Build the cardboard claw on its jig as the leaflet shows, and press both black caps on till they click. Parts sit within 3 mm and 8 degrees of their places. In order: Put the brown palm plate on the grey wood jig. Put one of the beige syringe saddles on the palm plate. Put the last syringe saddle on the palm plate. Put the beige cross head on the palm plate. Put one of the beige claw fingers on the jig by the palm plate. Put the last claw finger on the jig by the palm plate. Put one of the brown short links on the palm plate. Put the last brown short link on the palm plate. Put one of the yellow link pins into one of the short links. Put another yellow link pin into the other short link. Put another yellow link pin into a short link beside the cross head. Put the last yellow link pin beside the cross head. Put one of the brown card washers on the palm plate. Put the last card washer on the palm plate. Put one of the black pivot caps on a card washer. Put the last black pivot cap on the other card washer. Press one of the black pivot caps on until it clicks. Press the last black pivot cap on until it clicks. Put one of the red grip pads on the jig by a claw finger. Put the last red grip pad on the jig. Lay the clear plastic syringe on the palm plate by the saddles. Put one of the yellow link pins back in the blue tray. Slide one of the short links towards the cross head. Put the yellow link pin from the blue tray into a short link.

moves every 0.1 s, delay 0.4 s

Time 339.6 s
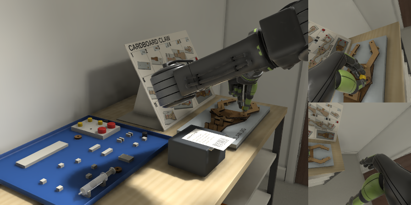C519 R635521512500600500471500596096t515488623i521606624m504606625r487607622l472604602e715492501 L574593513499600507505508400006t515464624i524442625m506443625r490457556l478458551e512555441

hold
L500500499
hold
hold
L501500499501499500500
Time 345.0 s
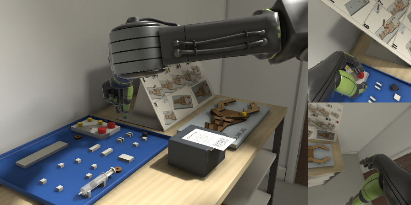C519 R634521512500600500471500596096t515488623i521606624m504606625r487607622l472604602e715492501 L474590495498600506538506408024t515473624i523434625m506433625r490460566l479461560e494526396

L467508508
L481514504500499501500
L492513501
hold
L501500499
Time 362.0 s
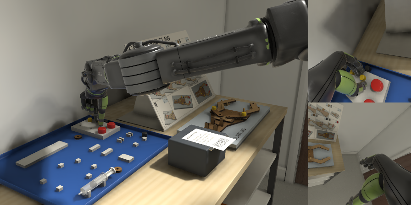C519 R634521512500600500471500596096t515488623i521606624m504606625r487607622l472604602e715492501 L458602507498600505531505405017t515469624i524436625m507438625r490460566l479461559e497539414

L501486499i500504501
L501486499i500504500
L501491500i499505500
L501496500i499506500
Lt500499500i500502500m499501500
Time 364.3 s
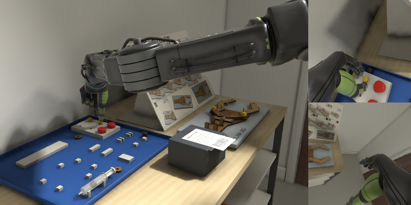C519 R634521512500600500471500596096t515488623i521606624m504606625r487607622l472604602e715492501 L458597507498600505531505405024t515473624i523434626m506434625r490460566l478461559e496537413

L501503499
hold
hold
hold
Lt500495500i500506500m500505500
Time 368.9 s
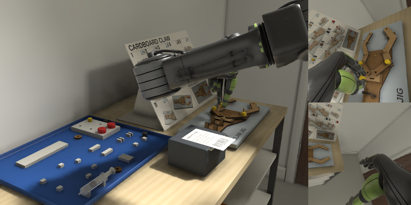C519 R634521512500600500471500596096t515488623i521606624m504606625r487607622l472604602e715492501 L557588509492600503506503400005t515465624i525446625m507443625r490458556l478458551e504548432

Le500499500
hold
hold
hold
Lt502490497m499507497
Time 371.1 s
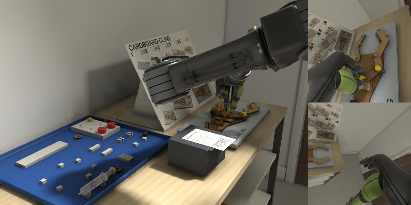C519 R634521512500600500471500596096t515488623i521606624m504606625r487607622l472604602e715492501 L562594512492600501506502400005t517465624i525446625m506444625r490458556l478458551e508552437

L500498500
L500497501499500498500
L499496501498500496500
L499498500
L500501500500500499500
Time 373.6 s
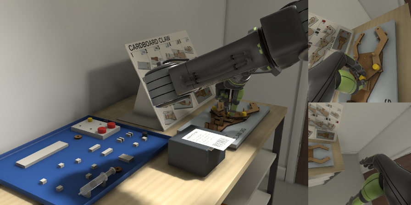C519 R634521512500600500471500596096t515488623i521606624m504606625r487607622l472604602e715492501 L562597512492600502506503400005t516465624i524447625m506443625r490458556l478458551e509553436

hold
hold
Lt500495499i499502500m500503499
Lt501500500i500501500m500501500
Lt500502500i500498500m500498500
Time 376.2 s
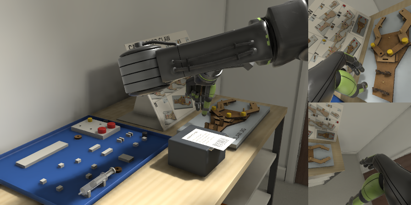C519 R634521511500600500471500596096t515488623i521606624m504606625r487607622l472604602e715492501 L535590498493600503515504401024t515473624i524434625m506434625r490460566l479461560e497539413

L447499499500494500500
L448498505501494500500
L449498511501494500500
L450499515501494500500
L451499518501493500500
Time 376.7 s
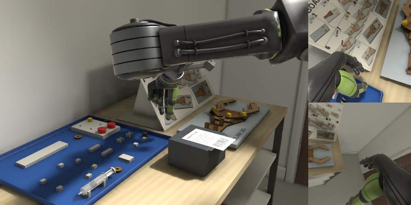C519 R634521512500600500471500596096t515488623i521606624m504606625r487607622l472604602e715492501 L506590491496600503527504404024t515473624i524434625m506434625r490460566l479461560e495526395

L452498519501493500500
L452499520501494500500
L452500520501494500500
L454500519501494501500e502510535
L457502518500495501500
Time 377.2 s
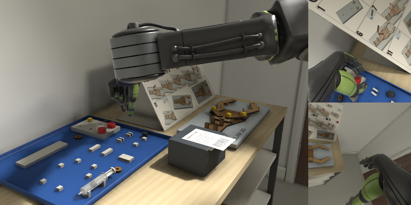C519 R634521512500600500471500596096t515488623i521606624m504606625r487607622l472604602e715492501 L478590499497600504538505408024t515473624i524434625m506434625r490460566l479461560e494529399

L466506515
L480513509500499501500
L491513504
L498506500
L501500499
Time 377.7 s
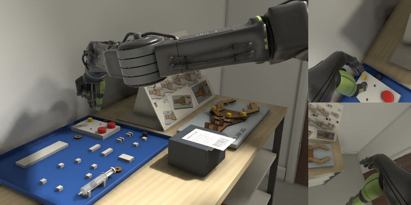C519 R634521512500600500471500596096t515488623i521606624m504606625r487607622l472604602e715492501 L453591510498600505547505412024t515473624i524434625m506434625r490460566l479461560e496535416

hold
hold
hold
hold
L502497500
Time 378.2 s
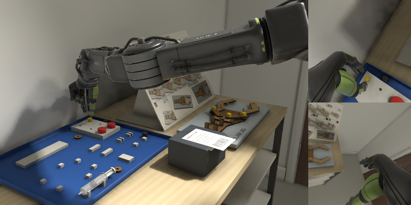C519 R634521511500600500471500596096t515488623i521606624m504606625r487607622l472604602e715492501 L448596512498600505547505412024t515473624i524434625m506434625r490460566l479461560e498538423

L502497501
hold
hold
hold
L501505499
L501511499
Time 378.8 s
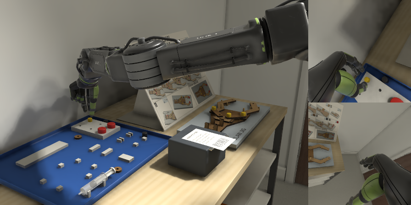C519 R634521512500600500471500596096t515488623i521606624m504606625r487607622l472604602e715492501 L449596513498600505547505412024t515473624i524434625m506434625r490460566l479461560e498538424

L502512500
L501508499
L501505499
L501502500
L502500500
hold
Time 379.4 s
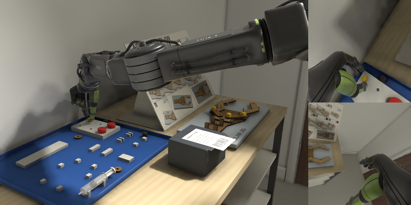C519 R634521512500600500471500596096t515488623i521606624m504606625r487607622l472604602e715492501 L449600513498600505547505412024t515473624i524434625m506434625r490460566l479461560e499540425

L501499499
hold
Lt500495500i500505500m500505500
hold
Li500505500m500505500
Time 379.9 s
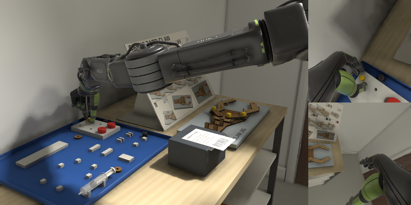C519 R634521512500600500471500596096t515488623i521606624m504606625r487607622l472604602e715492501 L449602513497600505547505412024t515473624i524434625m506434625r490460566l479461560e500541425

Lt500496500i500505500m500505500
Lt500496500i500505500m500505500
L501497499t500496500i500506500m500505500
L501495499i500506500m500505500
L501492499i500501499m500501499
L502489500t500493498i499502499m500503498r500500499l500500499
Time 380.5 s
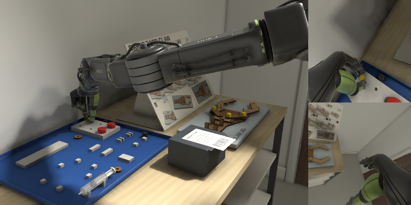C519 R634521512500600500471500596096t515488623i521606624m504606625r487607622l472604602e715492501 L449602513498600504547505412013t515468624i524440626m506440625r490460566l479461560e500541425

L502487500t501488496i499503498m500504497r500500497l501500497
L501486499
Li499506498m499506498r500500497l501499497
L501496499r500500497l501500497
hold
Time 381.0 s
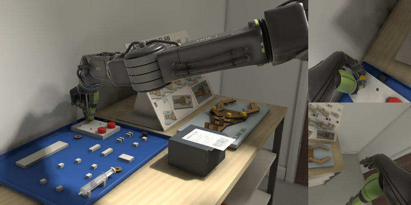C519 R634521512500600500471500596096t515488623i521606624m504606625r487607622l472604602e715492501 L449599513498600505547505412008t515466625i524444625m506443625r490460566l479461560e499540425

Lt500492498i499504499r500500497l500500498
L502496499t500494498i499503499m500505498l500500498
L502487499r500499498l500499498
L505478498t500493498
L519478492500502500500m500504498l500499499
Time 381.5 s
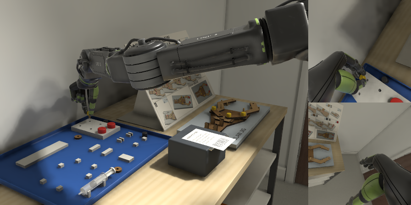C519 R634521512500600500471500596096t515488623i521606624m504606625r487607622l472604602e715492501 L449596513498600505547505412005t516464624i524445625m506443626r490460561l480461555e499539424

L535484485500504500500r499499499
L544490481500506500500
L548494479500507500500t500491498m500505498r500499499l500499499
L550497479499508500500t500490497i499504498r500499499
L550499479499508499500m500506497
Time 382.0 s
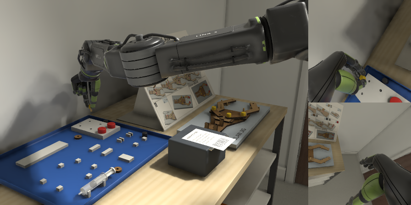C519 R634521512500600500471500596096t515488623i521606624m504606625r487607622l472604602e715492501 L452589511497600505546505411006t515465624i524445625m506443626r490459558l479460553e497536419

L550500480499507499500r500499499
L551499480499507500500
L551499483499508500500
L552499487499508499500
L553499493500508499500
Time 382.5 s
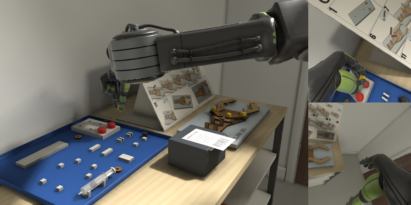C519 R634521512500600500471500596096t515488623i521606624m504606625r487607622l472604602e715492501 L477587500496600504534505406006t515464624i524445625m506443626r490458557l478458551e494529400

L552499499500507500500
L552499507499507500500e499512519
L551499513499508500500e499515527
L549499519500508501500e501521533
L547499523500507501500
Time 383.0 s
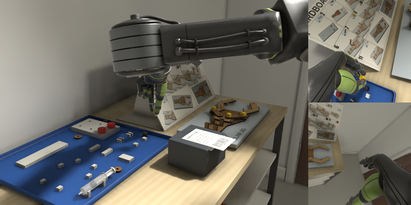C519 R634521512500600500471500596096t515488623i521606624m504606625r487607622l472604602e715492501 L505587492496600504521505402006t515465624i524445625m506443625r490458556l478458551e495525393

L544499526499507500500
L542499527499507500500
L540501526500506501500
L536502524501505501500
L529504519
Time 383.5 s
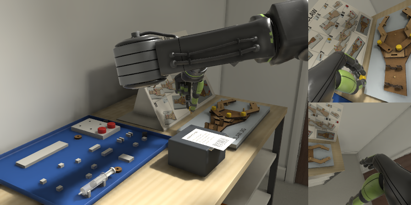C519 R634521512500600500471500596096t515488623i521606624m504606625r487607622l472604602e715492501 L532587500495600504507504400006t515465624i524445625m506443625r490458556l478458551e495535409

L522507513500501500500
L512509506
L503510501
hold
L500501499
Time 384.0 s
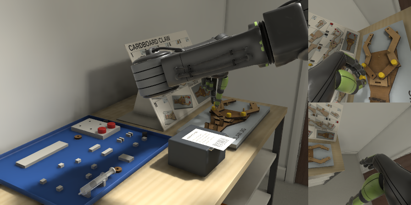C519 R634521512500600500471500596096t515488623i521606624m504606625r487607622l472604602e715492501 L552589514495600503497503400006t515465624i524445625m506443625r490458556l478458551e503546430

hold
hold
hold
hold
L499499499
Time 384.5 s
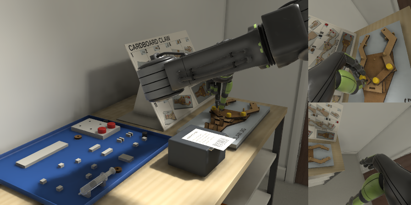C519 R634521512500600500471500596096t515488623i521606624m504606625r487607622l472604602e715492501 L555593516495600503497503400006t515465624i524445625m506443625r490458556l478458551e505549433

L499499498
hold
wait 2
L501500499501500501500e498497500
L501500498502500502500
L501501497502500502500
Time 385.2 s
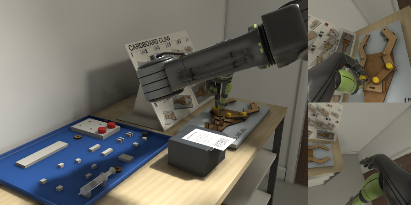C519 R634521512500600500471500596096t515488623i521606624m504606625r487607622l472604602e715492501 L555593516495600503497503400006t515465624i524445625m506443625r490458556l478458551e505549432

L501502498
L501502499
L501502499
L501502499
L500501499
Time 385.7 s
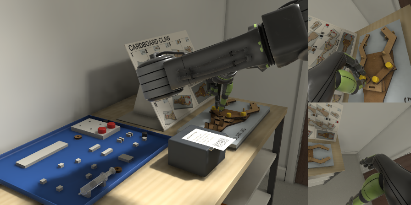C519 R634521512500600500471500596096t515488623i521606624m504606625r487607622l472604602e715492501 L555594515493600505497505400006t515465624i524445625m506443625r490458556l478458551e505548432

L500500499
hold
hold
L500500501499500499500
L500500502497500499500
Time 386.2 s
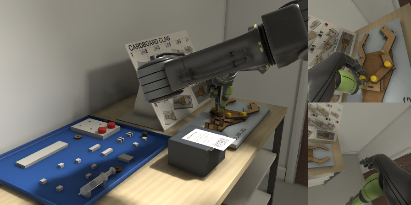C519 R634521512500600500471500596096t515488623i521606624m504606625r487607622l472604602e715492501 L555595515493600505497505400006t515465624i524445625m506443625r490458556l478458551e505549432

L500501501
L500502500
L501504499
L501504498
hold
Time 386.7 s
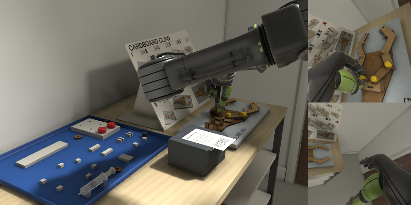C519 R634521512500600500471500596096t515488623i521606624m504606625r487607622l472604602e715492501 L555595516494600503497503400006t515465624i524445625m506443625r490458556l478458551e505549433

hold
hold
L500498500
L500496499
L499496499501500500500
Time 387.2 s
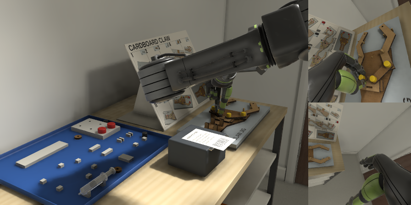C519 R634521512500600500471500596096t515488623i521606624m504606625r487607622l472604602e715492501 L555597516494600503497502400006t515465624i524445625m506443625r490458556l478458551e505549433

L498497499502500500500t501489497i499504499
L499500499
L500502499
L501503499
hold
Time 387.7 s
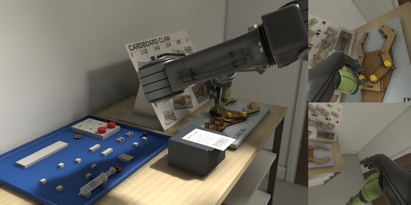C519 R634521512500600500471500596096t515488623i521606624m504606625r487607622l472604602e715492501 L554596516494600503497503400006t515465624i524445625m506443625r490458556l478458551e505549432

L500503498
hold
hold
hold
L501501499t500495499i499502500m500503499
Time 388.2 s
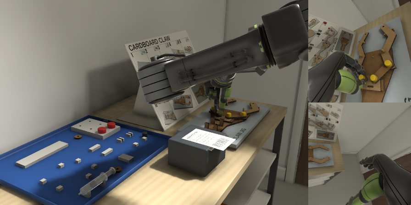C519 R635521511500600500471500596096t515488623i521606624m504606625r487607622l472604602e715492501 L554597516494600505497504400006t516465624i524444625m506444625r490458556l478458551e505550432

L500498499499500499500t499500500i500501500m500501500
L500497499500500497500t500502500i500498500m500498500
L499496499500500495500t500504500i500496500m500496500
Lt500507500i501490500m500491500r500501502l500501501
Lt500507500i500491500m500491500r500501504l500502504
Lt500503500m500495500l500501503
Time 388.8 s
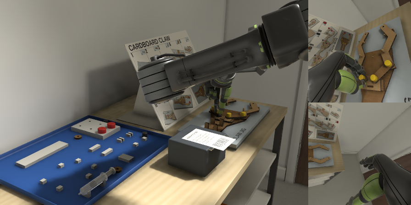C519 R634521512500600500471500596096t515488623i521606624m504606625r487607622l472604602e715492501 L554597516494600504497504400007t515466625i524444626m506443625r490458556l478458551e505549432

L501499499i499498500r500501506l501502503
Ll501501504
Lr500501505
Lt500493500i500505500m500505500l500500503
hold
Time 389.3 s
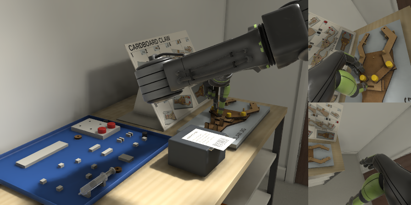C519 R634521512500600500471500596096t515488623i521606624m504606625r487607622l472604602e715492501 L554596516499600504497504400025t515473625i524434625m506434625r490459560l478460554e504549430

Lt500494500i500506500m500505500l500500501
Lt500494500i500506500m500505500
Lt500494500i500506500m500505500
Lt500494500i500506500m500505500
Lt500496498i499502499m500501499
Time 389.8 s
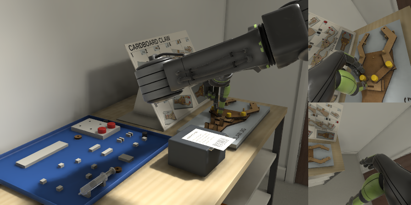C519 R634521512500600500471500596096t515488623i521606624m504606625r487607622l472604602e715492501 L554596515499600504497504400016t515468625i524437626m506437625r490460566l479461559e504549430

Lt500491496i499503498m500503498r500500498l500499499
Lt501488495i498504498m500504497r500500497l501500497
Li499505498l501500497
Lm500505498r500500497l501499497
Lt500491497r500500497l501500498
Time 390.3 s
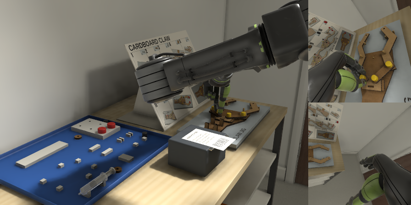C519 R634521512500600500471500596096t515488623i521606624m504606625r487607622l472604602e715492501 L554596515499600504497504400007t515465626i524443626m506442626r490460566l479461559e504549430

Lr500500497l500500498
Lr500500497l500500498
hold
L501498499501500500500r500499497l500499498
L503498499501500502500
